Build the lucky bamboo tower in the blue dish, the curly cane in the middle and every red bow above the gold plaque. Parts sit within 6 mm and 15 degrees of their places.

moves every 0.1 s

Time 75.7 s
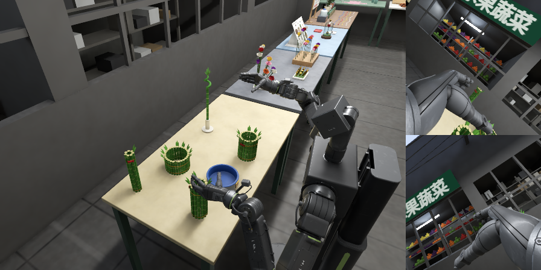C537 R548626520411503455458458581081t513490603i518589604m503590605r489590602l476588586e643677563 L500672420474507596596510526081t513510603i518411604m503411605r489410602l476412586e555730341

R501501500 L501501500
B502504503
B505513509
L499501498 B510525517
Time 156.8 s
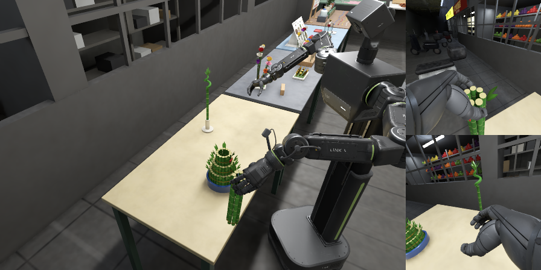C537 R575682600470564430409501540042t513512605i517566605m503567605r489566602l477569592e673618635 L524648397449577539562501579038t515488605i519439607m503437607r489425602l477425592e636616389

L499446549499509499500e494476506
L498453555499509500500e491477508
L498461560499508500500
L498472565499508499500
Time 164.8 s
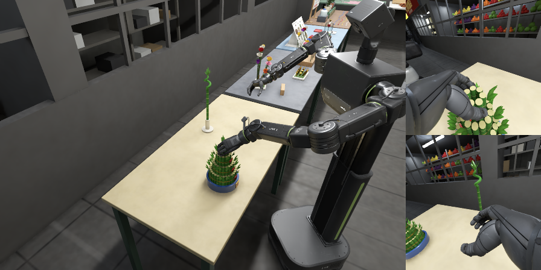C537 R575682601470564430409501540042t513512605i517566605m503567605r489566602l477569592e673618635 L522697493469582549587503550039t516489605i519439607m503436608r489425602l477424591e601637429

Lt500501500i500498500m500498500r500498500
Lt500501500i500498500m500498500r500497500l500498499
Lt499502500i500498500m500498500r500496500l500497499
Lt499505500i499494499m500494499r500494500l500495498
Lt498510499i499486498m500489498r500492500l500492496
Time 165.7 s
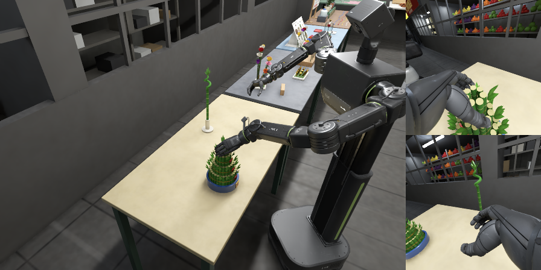C537 R575682601470564430409501540042t513512605i517566605m503567605r489566602l477569592e673618635 L522697493469582548587503550068t513502605i518421605m504421605r489412602l476414587e601637429

Lt499497500r500503500l500502501
Lr500504500l500503502
L501498500i500501500r500504500
L501489500r500504500l500503502
L501477499r500504500l500504502
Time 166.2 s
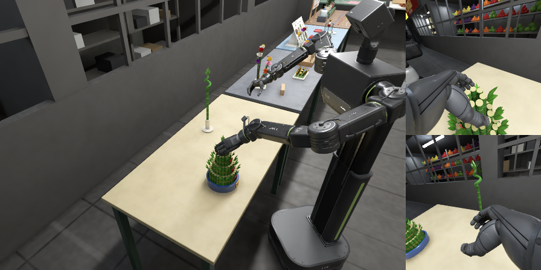C537 R575682601470564430409501540042t513512605i517566605m503567605r489566602l477569592e673618635 L522696493469582548587503550066t513500605i518421605m504421605r489417602l476417589e601636429

L501463499r500505500
L504454497e500471489
L516457485501499501500r500502500e509470474
L530466471502498501500
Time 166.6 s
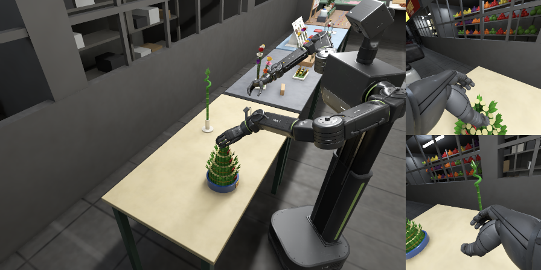C537 R575682601470564430408501540042t513512605i517566605m503567605r489566602l477569592e673618635 L524683491468581548586504550066t512500605i518422605m504421605r489421602l476420590e602629425

L543480459503497501500
L550491451504496501500
L554499448504496501500e545500446
L555503447504496501500e551503448
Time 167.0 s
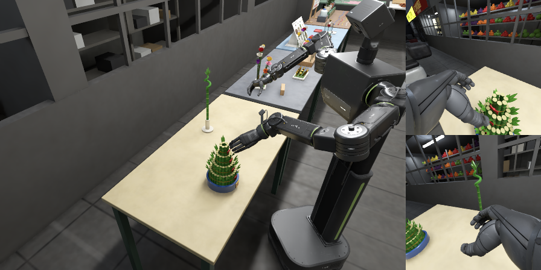C537 R575682600470564430408501540042t513512605i517566605m503567605r489566602l477569592e673618635 L538679476465579550584503554066t512500605i518422605m504421605r489421602l476420590e612626408

L556504448504496501500e557501449
L556505448504496502500e562503453
L556505447504496502500e567503458
L556505447504495502500e572501462
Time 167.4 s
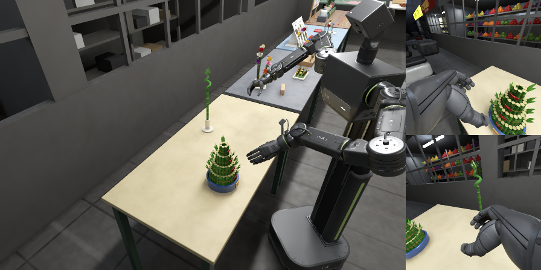C537 R575682601470564430408501540042t513512605i517566605m503567605r489566602l477569592e673618635 L555680459461576551581503558066t512500605i518422605m504421605r489421602l476420590e631627393

L556505447504495502500
L557505447504495502500
L556505448504495502500
L556504448504495502500
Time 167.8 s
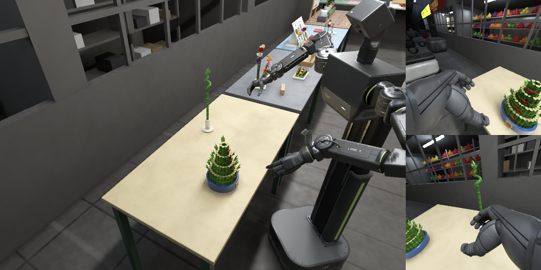C537 R575682600470564430408501540042t513512605i517566605m503567605r489566602l477569592e673618635 L572681442456573552578502563066t512500605i518422605m504421605r489421602l476420590e655627383

L556504448504495502500
L556504447504496502500
L556505447504496502500
Re499500500 L556505448504496502500e584485519
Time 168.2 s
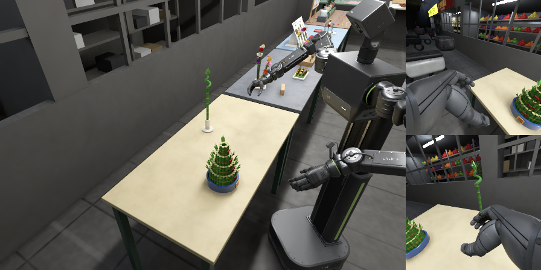C537 R575682600470564430408501540042t513512605i517566605m503567605r489566602l477569592e673618635 L589681425451569553574501567066t512500605i518422605m504421605r489421602l476420590e683623382

L555504448503496502500
L555504449503495502500
L553504449503496502500
L551504451503496502500
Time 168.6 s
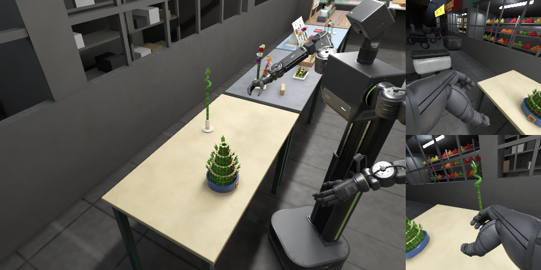C537 R575682600470564430408501540042t513512605i517566605m503567605r489566602l477569592e673617635 L605682408447566553571500570066t512500605i518422605m504421605r489421602l476420590e707619390

L546504457
L539504464502497501500
L529503473
L520502480
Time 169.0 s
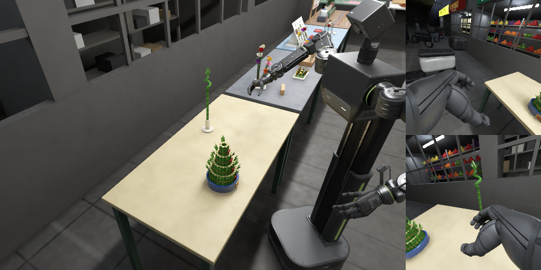C537 R575682600469564430409501540042t513512605i517566605m503567605r489566602l477569592e673617635 L617683397445564553569500572066t512500605i518422605m504421605r489421602l476420590e719617398

L512502488
hold
hold
hold
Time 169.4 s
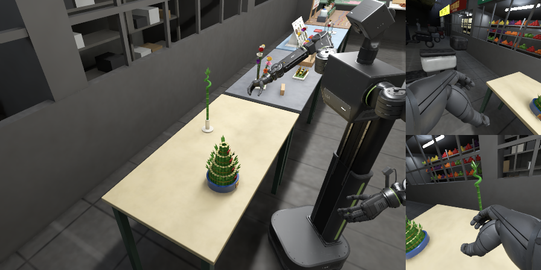C537 R575682600470564430409501540042t513512605i517566605m503567605r489566602l477569592e673617635 L619683394445564553569500573066t512500605i518422605m504421605r489421602l476420590e721617400

hold
hold
hold
L499501501
L498502501
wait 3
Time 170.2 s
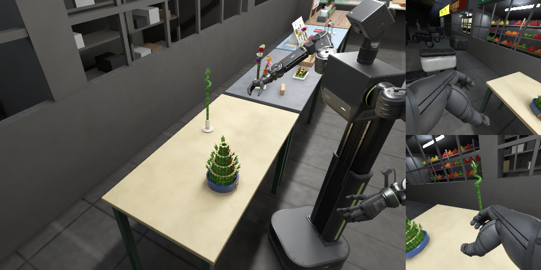C537 R575682600470564430409501540042t513512605i517566605m503567605r489566602l477569592e673617635 L618683395445564553569500573066t512500605i518422605m504421605r489421602l476420590e721617399

hold
R500505500 L500504500
R500512500e500511500 L500511500e501512501
R500521500e500520500 L500521500e501522501
R500529500e500528499 L500530500500500501500e500531501
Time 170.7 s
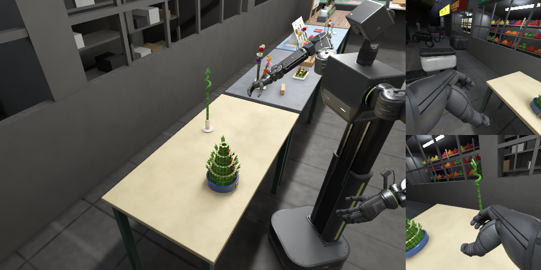C537 R575685600470564430409501540042t513512605i517566605m503567605r489566602l477569592e673620635 L618686395445564553569500573066t512500605i518422605m504421605r489421602l476420590e721620399

R500535500e500534500 L500536500e500535500
R500537500e500536500 L500537500e500536500
R500536500e500535500 L500536500e500534500
R500534500e500533500 L500534500e500533500
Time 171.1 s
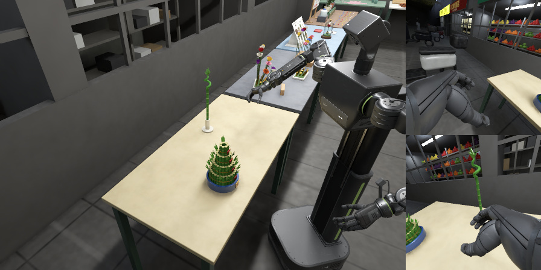C537 R575696600469564430409501540042t513512605i517566605m503567605r489566602l477569592e673631635 L618697395444564553569500573066t512500605i518422605m504421605r489421602l476420590e721631399

R500533500e500532500 L500532500e500532500
R500531500e500530500 L500531500e500530500
R500526500e500525500 L500526500e500524501
R500518500e500517500 L500518500e500517500
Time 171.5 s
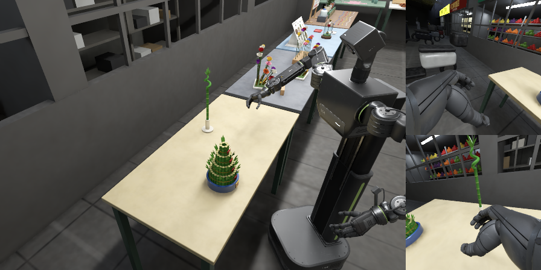C537 R575705600469564430409501540042t513512605i517566605m503567605r489566602l477569592e673641635 L618707395444564553569500573066t512500605i518422605m504421605r489421602l476420590e721641399

Le499510500
hold
R500502500
hold
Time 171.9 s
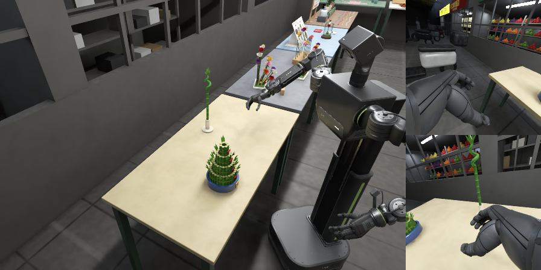C537 R575708600470564430409501540042t513512605i517566605m503567605r489566602l477569592e673643635 L618709395444564553569500573066t512500605i518422605m504421605r489421602l476420590e721643400

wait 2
R500499500 L500499500
R500493500e500493500 L500493500e500492500
R500485500e500484500 L500484500e500483500
R500476500e500475500 L500475500e500474500
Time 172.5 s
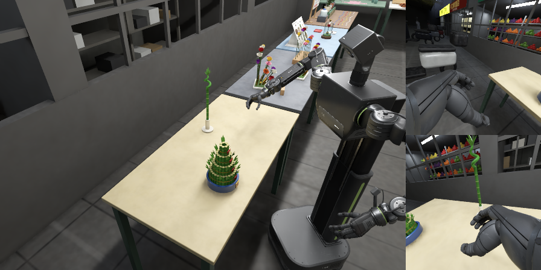C537 R575705600470564430409501540042t513512605i517566605m503567605r489566602l477569592e673641635 L618706395444564553569500573066t512500605i518422605m504421605r489421602l476420590e721641400

R500468500e500468500 L500468500e500468500
R500464500e500464500 L500465500e500464500
R500466500e500465500 L500466500e500465500
R500468500e500467500 L500468500e500467500
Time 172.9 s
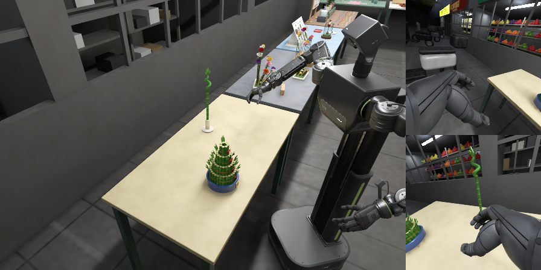C537 R575695600469564430409501540042t513512605i517566605m503567605r489566602l477569592e673630635 L619696395444564553569500573066t512500605i518422605m504421605r489421602l476420590e721630400

R500470500e500469500 L499470499e500469500
R500472500e500472500 L500472499e500472500
R500475500e500474500 L500476500e500474500
R500481500e499480500 L500481500e500480499
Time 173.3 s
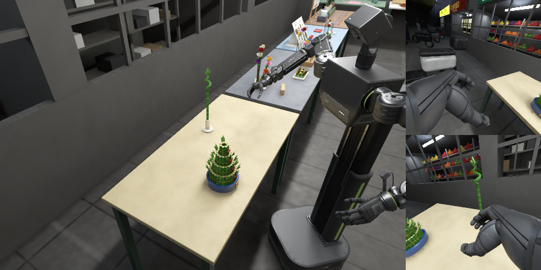C537 R575685601470564430409501540042t513512605i517566605m503567605r489566602l477569592e673621635 L618686395444564553569500573066t512500605i518422605m504421605r489421602l476420590e721621400

Le499488499
hold
hold
hold
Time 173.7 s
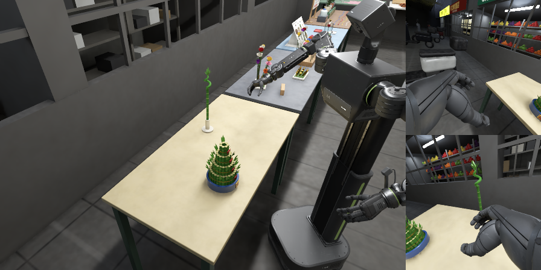C537 R575682601469564430409501540042t513512605i517566605m503567605r489566602l477569592e673618635 L618683395444564553569500573066t512500605i518422605m504421605r489421602l476420590e721618399

hold
R495491502500501500500t500498500i500502500m500502500r500503500l500502500
R487482505499502500500
R472478511498504501500
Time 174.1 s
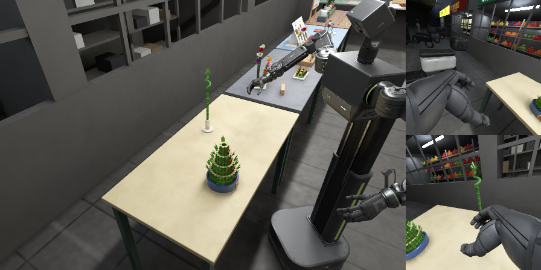C537 R574680601469564430409501541044t513511605i517568605m503568605r489569602l477570592e672616635 L618683395444564553569500573066t512500605i518422605m504421605r489421602l476420590e721618399

R457480518498506501500i500501500
R446486522497508502500
R440492525497509502500
R437497526496509503500e452510504
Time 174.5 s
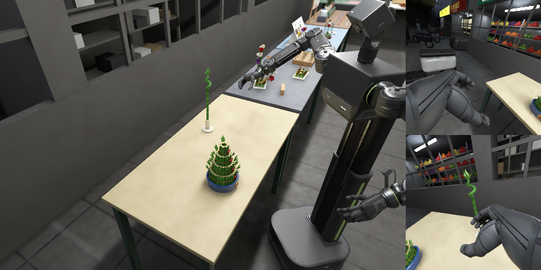C537 R559674608463562431412501547046t513510605i518568605m503568605r489569602l477571592e661614637 L618683395444564553569500573066t512500605i518422605m504421605r489421602l476420590e721618399

R437500527497510503500e450511502
R436502527497510503500e450514500
R437505526497510503500e450516497
R439507525497509503500
